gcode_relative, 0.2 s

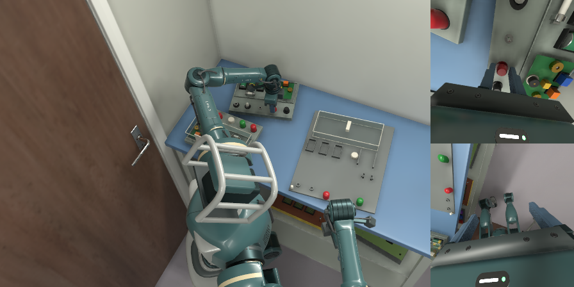R 334 -113 1102, 0 0 -100, 0 -100 0, 110. L 288 571 897, -1 0 -100, 41 91 0, 29. Base. Camera 93 -585 2477, -4 55 -84, 98 -15 -15

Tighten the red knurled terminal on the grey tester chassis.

T2 G91 G1 X0.2 Y0.0 Z0.8 A0.4 B0.0 C23.8 S29.2
